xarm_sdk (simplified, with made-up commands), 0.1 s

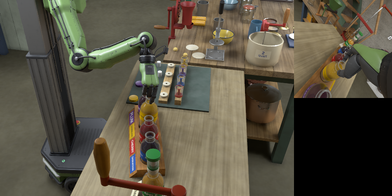R 479 -498 190, -13 -3 -99, 23 -97 0, 18, tips 17 24 124, 16 69 126, 6 45 63, -10 44 56. Base. Camera 526 -1524 941, -5 81 -59, 100 5 -1
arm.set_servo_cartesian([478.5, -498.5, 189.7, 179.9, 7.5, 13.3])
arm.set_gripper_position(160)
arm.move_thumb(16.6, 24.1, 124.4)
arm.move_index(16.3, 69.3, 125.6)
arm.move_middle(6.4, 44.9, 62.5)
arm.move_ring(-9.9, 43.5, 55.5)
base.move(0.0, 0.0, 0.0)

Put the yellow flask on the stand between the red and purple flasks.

arm.set_servo_cartesian([477.1, -498.1, 181.6, 179.8, 9.0, 16.8])
arm.set_gripper_position(27)
arm.move_thumb(16.9, 43.9, 118.4)
arm.move_index(18.3, 49.0, 119.6)
arm.move_ring(-9.9, 43.6, 55.5)
